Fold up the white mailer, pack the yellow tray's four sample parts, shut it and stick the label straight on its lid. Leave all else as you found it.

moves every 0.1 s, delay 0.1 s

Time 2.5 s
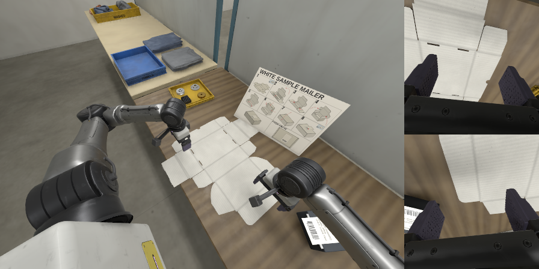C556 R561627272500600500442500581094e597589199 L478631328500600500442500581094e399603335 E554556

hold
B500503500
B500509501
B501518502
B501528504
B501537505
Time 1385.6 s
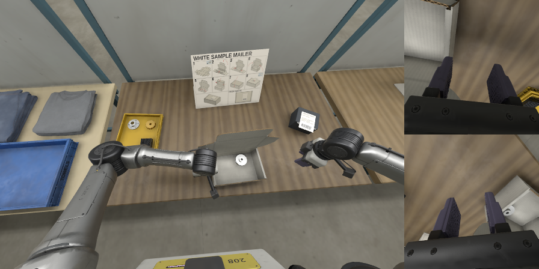C566 R605641283501600500440500420040e654570222 L495654271501600500402501483054e414615274 E496566

L433504517e434482476
L438505533500499501500
L442505543500498501500
L443505545
L444505545500499500500
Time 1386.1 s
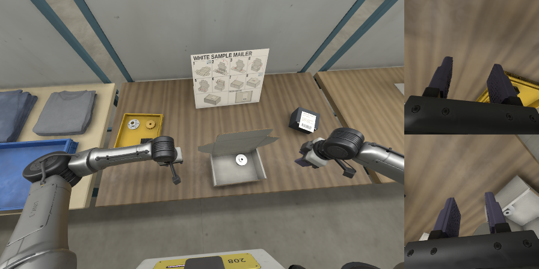C566 R605640283501600500440500420040e654570222 L462657288500600500402500481054e385604261 E496566

L443505545500499500500
L444504545
L444504545500499500500e486485492
L444505545e491487496
L444505545501499501500e496491500
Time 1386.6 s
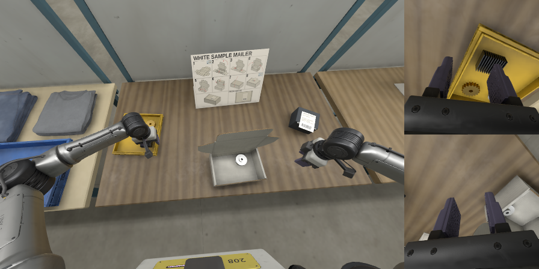C566 R605640283501600500440500420040e654570222 L431659313501600499402501479054e375596255 E496566

L444504545501498501500
L444505545
L445505546500499500500
L449504542
L469503526
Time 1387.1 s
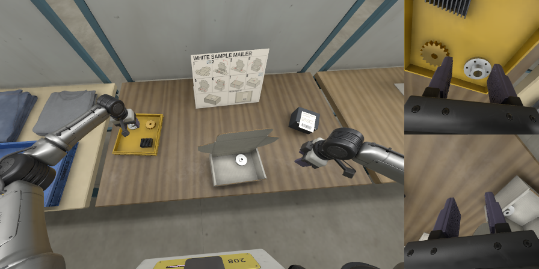C566 R605640283501600500440500420040e654570222 L401662337501600499403501477054e379595260 E496566

hold
L501501500
hold
hold
hold
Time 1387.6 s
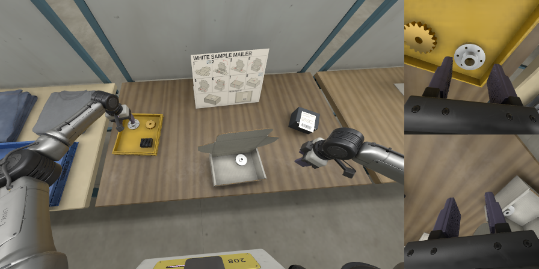C566 R605640283501600500440500420040e654570222 L398662339500600500403500477054e380595262 E496566

L501500500
L501500501
hold
hold
hold
L498515506
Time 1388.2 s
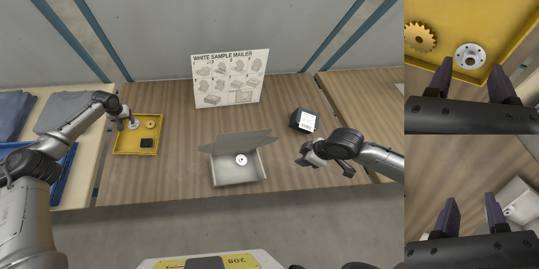C566 R605641283501600500440500420040e654570222 L398662339500600500403500477054e381595262 E496566

L496529512
L498536510
L499535505
L499526501
L499514500
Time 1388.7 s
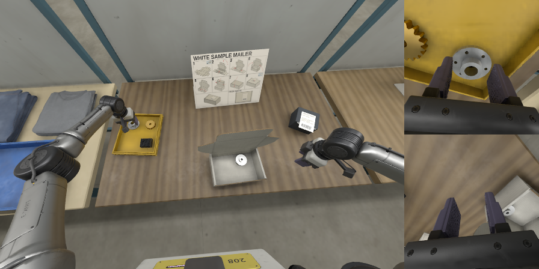C566 R605640283501600500440500420040e654570222 L397677343500600500403500477054e390603266 E496566

L499506500
hold
hold
L500500500500500500460
L500500501500500500460
L500500500500500500460e500496502
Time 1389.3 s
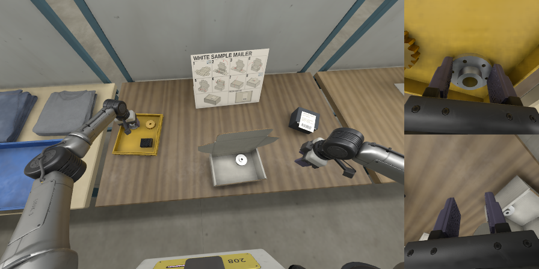C566 R605641283501600500440500420040e654570222 L397680343500600500403500477054e391604267 E496566

hold
L500499500500500500460
L500500500500500500460
L500500500500500500464
hold
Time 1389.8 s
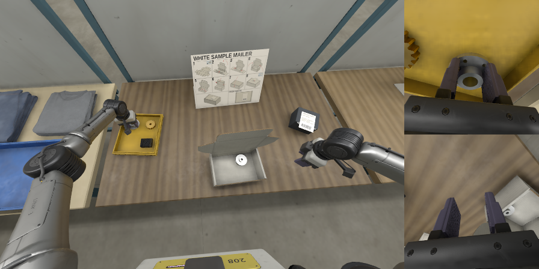C566 R605641283501600500440500420040e654570222 L397680343500600500403500477035e391603267 E496566

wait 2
L500494500
L502485499
L508468494
L518456486
L531460474
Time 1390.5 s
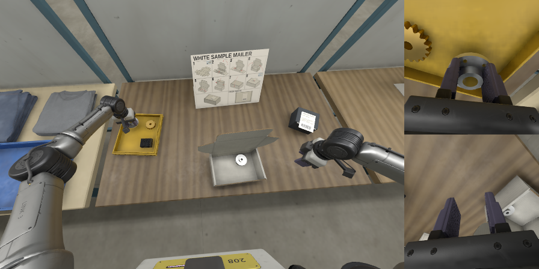C566 R605641283501600500440500420040e654570222 L401668340500600500403500477035e383598263 E496566

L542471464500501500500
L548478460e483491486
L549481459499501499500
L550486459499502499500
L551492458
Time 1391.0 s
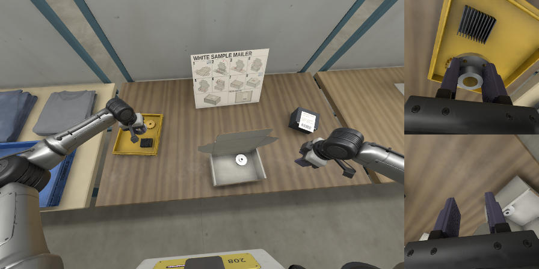C566 R605641283501600500440500420040e654570222 L426655319500600501402500479035e375594256 E496566

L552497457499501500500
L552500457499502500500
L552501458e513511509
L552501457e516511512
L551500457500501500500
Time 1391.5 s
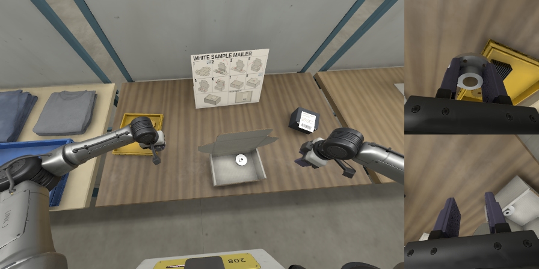C566 R605641283501600500440500420040e654570222 L453655296500600500402500481035e381599260 E496566

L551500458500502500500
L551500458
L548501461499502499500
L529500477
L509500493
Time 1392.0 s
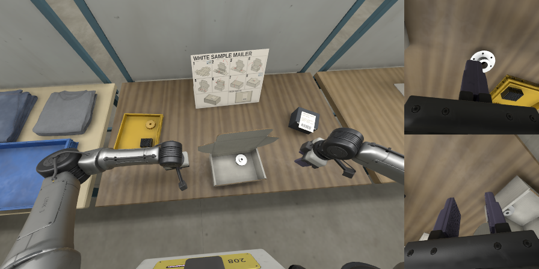C566 R606641283501600500440500420040e654570222 L478655276500600500401500484000e396609267 E496566

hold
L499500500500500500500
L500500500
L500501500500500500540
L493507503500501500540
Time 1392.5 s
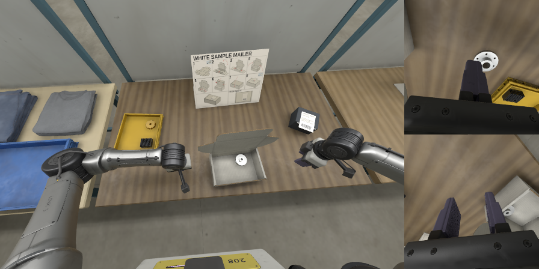C566 R605641283501600500440500420040e654570222 L477655276500600500401500484000e396609267 E496566

L484516507500501500540
L479521509500501500540
L478521509500502500540
L479521509500502500540
L480520509500501500540
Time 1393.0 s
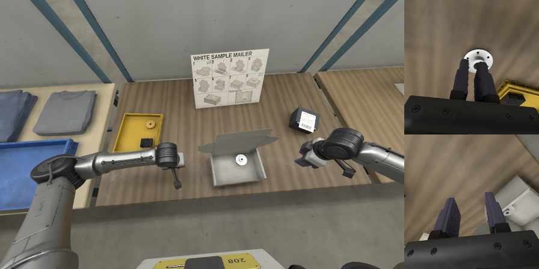C566 R605641283501600500440500420040e654570222 L467665281500600500401500487022e389610261 E496566

L486514506500501500532
hold
hold
hold
L500500500
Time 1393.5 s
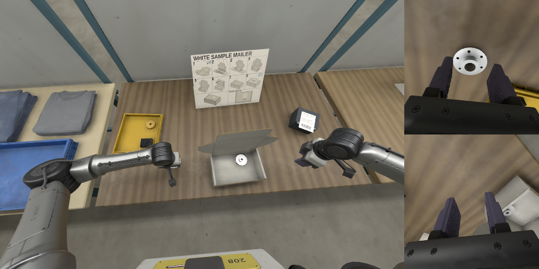C566 R605641283501600500440500420040e654570222 L464669282500600500401500488054e386610259 E496566

hold
hold
L500508504
L499518508
L499524508
L499524505
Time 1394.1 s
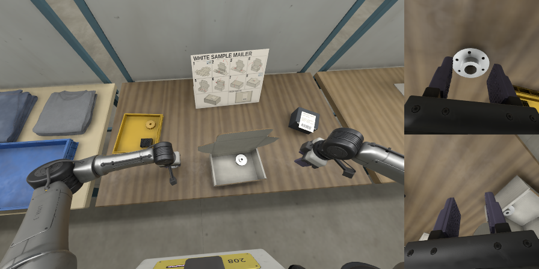C566 R605641283501600500440500420040e654570222 L464675285500600500401500488054e388612258 E496566

L499520502e504505500
L500513501
L500506501
hold
hold
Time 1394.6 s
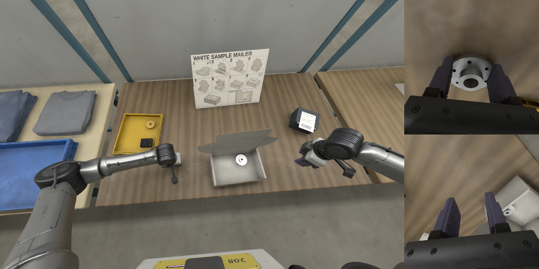C566 R605641283501600500440500420040e654570222 L463681285500600500401500488054e389614258 E496566

L500500500500500500460
L500500500500500500460
L500500500500500500460
hold
L500500500500500500460
L500500500500500500461
hold
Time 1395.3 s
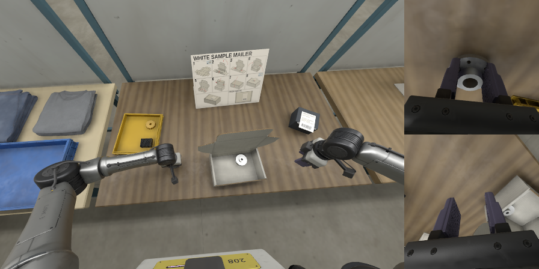C566 R605641283501600500440500420040e654570222 L463681285500600500401500488034e389614258 E496566

hold
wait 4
L500494500
L501485499
L505464497
L511445493
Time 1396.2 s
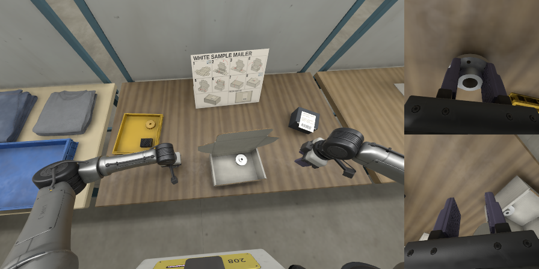C566 R605641283501600500440500420040e654570222 L464676285500600500401500488034e388612259 E496566

L523444484
L536456475e524494523
L549476469
L558491470
L563499487
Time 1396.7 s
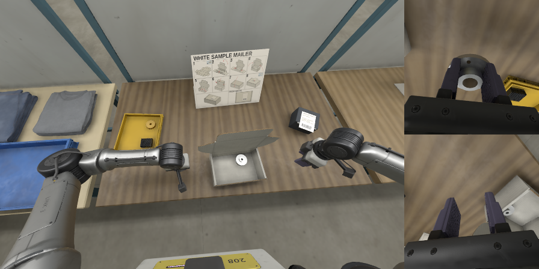C566 R605641283501600500440500420040e654570222 L482655274500600500401500488034e404612270 E496566

L565500507
L566501519e566503520
L566501521e565498516
L565501521e564496511
L563504521
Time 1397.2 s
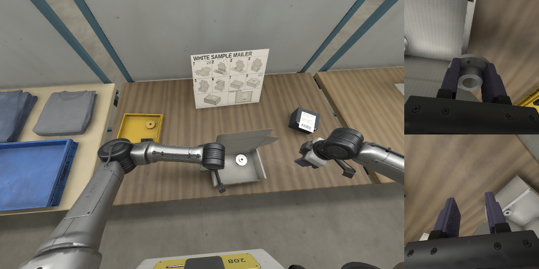C566 R605641283501600500440500420040e654570222 L517655279500600499401499488034e439614280 E496566

L549521518
L532540512
L514547505
L503544502
L499533502e501511493
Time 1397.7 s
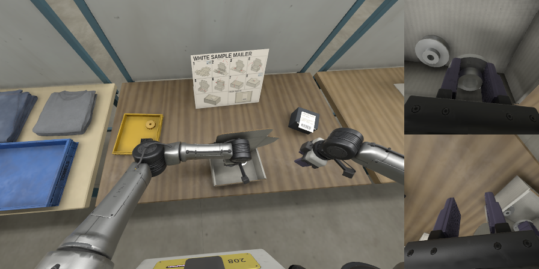C566 R605641283501600500440500420040e654570222 L536671285500600499401500488034e456620275 E496566

L498522501e500506496
L499511500
L499506500500500500512
hold
hold
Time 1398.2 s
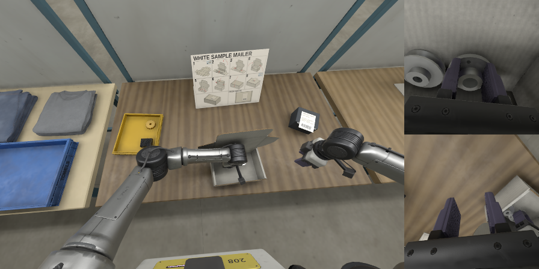C566 R605641283501600500440500420040e654570222 L536680285500600500401500488034e456622274 E496566

hold
hold
hold
hold
L500470499500500500503
L499442495
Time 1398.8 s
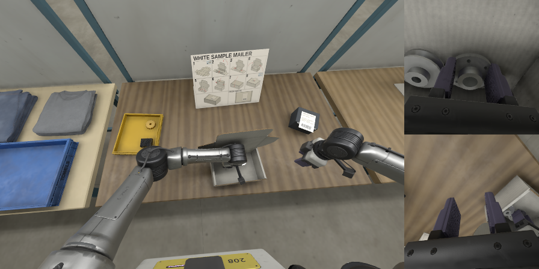C566 R605641283501600500440500420040e654570222 L536675285500600500401500488046e455621275 E496566

L492436486e489478516
L480447477500499501509
L458470476500498501500
L439491481500498500509
L429501485499498500500
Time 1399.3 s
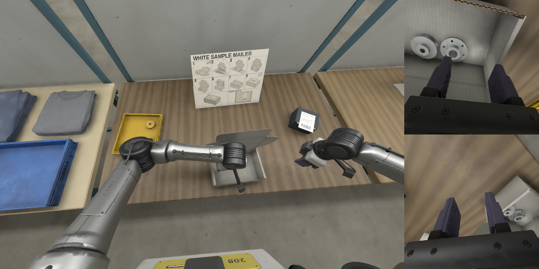C566 R605641283501600500440500420040e654570222 L520653275501600501401501486066e438616279 E496566

L428503487499498501509e430499487
L429504491499498501500e429494483
L430504499499498501500e429490478
L437506518499498500500e438485478
L445507538500498500500e450480482
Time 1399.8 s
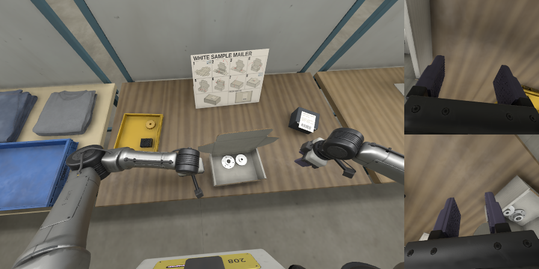C566 R605641283501600500440500420040e654570222 L483655275501600500402501482075e401612269 E496566

L450507551
L453506554500499501500
L453507553500498501500
L453507553
L453507554500499500500
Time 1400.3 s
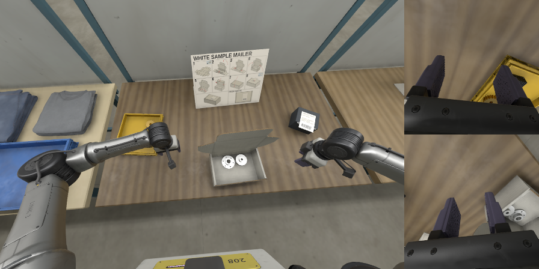C566 R605641283501600500440500420040e654570222 L457659303500600500402500480075e386603263 E496566

L454507554500499500500e494488501
L454507554501499500500
L454507554501499500500
L454507554500498500500
L458506550
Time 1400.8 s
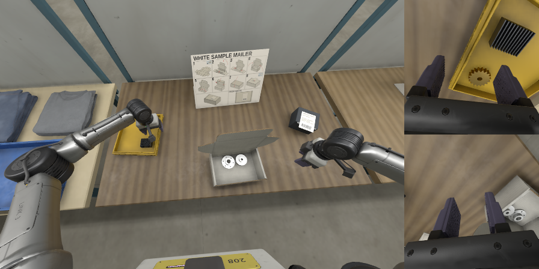C566 R605641283501600500440500420040e654570222 L431663332501600499403500477075e387599266 E496566

L474504531
L492502511501500501500
hold
hold
L500500500
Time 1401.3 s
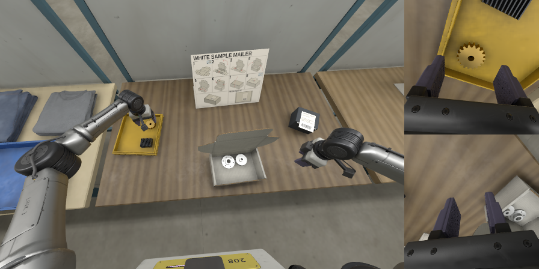C566 R605641283501600500440500420040e654570222 L425664340500600500403500477075e390599269 E496566

hold
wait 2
L500500500
hold
hold
L497515506
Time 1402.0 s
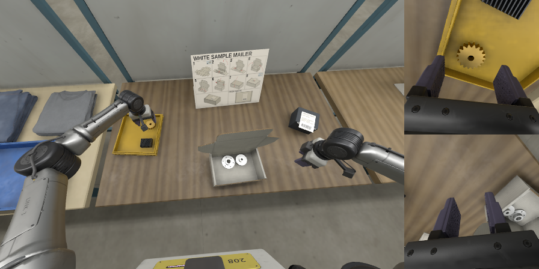C566 R605641283501600500440500420040e654570222 L424664340500600500403500477075e390599268 E496566

L495529512
L497536510
L499535505
L499526501e512509503
L500514501
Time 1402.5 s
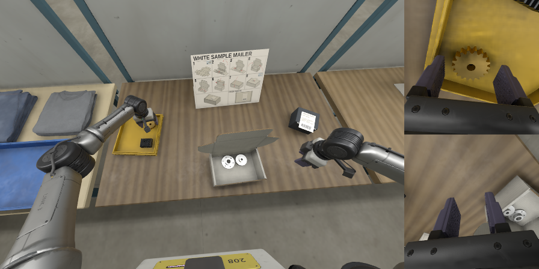C566 R605641283501600500440500420040e654570222 L423679344500600500403500477075e399606271 E496566

L500505501
L500502500
L500502499500500500460
L500502499500500500460
L500501499500500501460
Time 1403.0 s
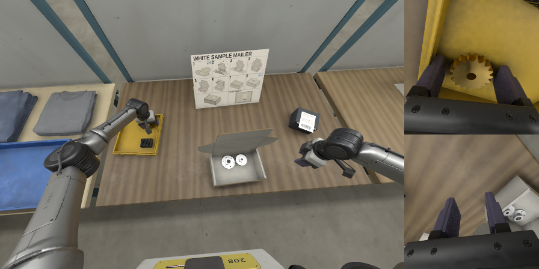C566 R603641284501600500439500420040e652570223 L421682345501600500403501477075e397607272 E496566

hold
L499501500500500501460
L499501500500500500460
L499500500500500500490
L500500500500500500490
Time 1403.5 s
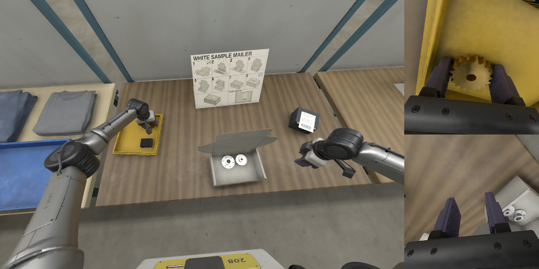C566 R605641283501600500440500420040e654570222 L423682344500600500403500477059e399607271 E496566

L500500500500500500490
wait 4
L500494500
L501486498
L507467492
L515453483
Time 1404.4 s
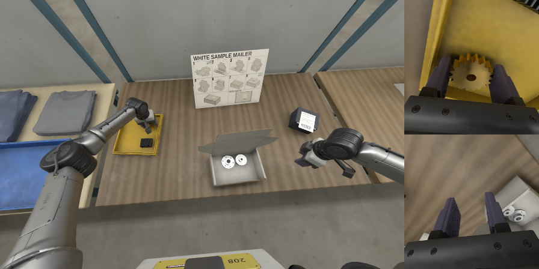C566 R605641283501600500440500420040e654570222 L424675342500600500403500477059e395604270 E496566

L526455469500501500500e472481489
L536467457
L542476451499502500500
L543481450
L543488449499502499500
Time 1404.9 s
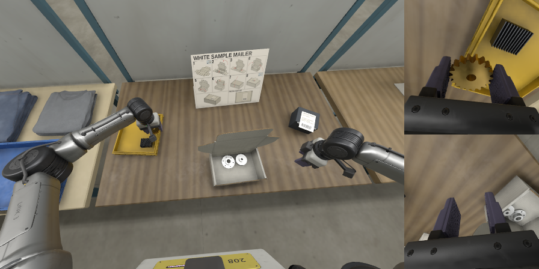C566 R605641283501600500440500420040e654570222 L443657320500600501402500479059e385598264 E496566

L544495448e502506499
L545499447499502500500
L545500447500502500500
L545500447500502500500
L545500447499502500500
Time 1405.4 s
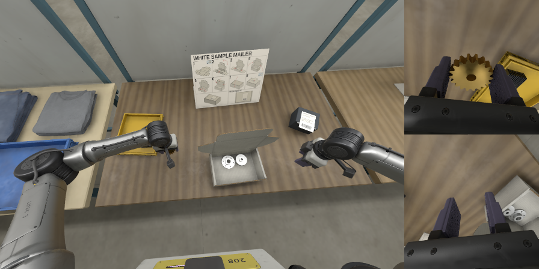C566 R605640283501600500440500420040e654570222 L466656292500600501402500482059e389605265 E496566

L545500448499502500500
L546500450e536520512
L553500462500502499500e548519516
L560500478e559517519
L565500492500501500500e566514518
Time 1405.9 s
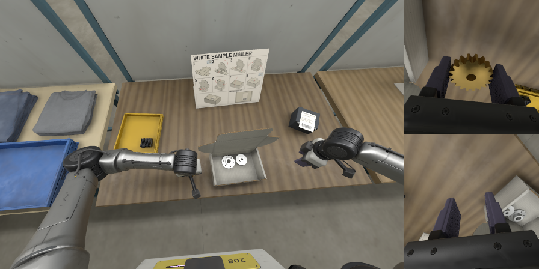C566 R605641283501600500440500420040e654570222 L494657270500600500401500485059e413615273 E496566

L568500499500501500500e569509515
L569500501500502500500e569505510
L565504502e564503505
L551522502500501499500e548508497
L533540502e529515490
